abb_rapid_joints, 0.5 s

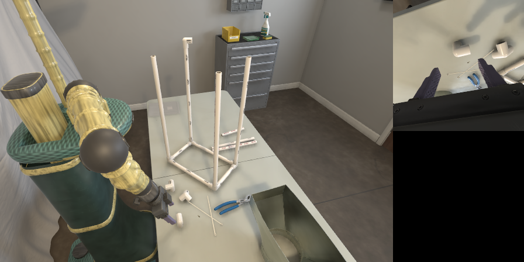R joints 72 80 13 128 -14 -37 -57, 302 -248 116, 40 -2 -92, 3 100 -1, 76. Torso joints 903. Camera 318 -742 919, 16 77 -61, 97 -22 -3
MoveAbsJ [72.0,79.5,13.4,127.6,-14.0,-37.1,-56.9], vmax, fine, tool0;
g_MoveTo 76.0;
Set_torso [903.2];

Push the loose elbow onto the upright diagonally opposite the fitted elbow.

MoveAbsJ [73.0,85.2,12.8,124.1,-17.3,-38.7,-57.2], vmax, fine, tool0;
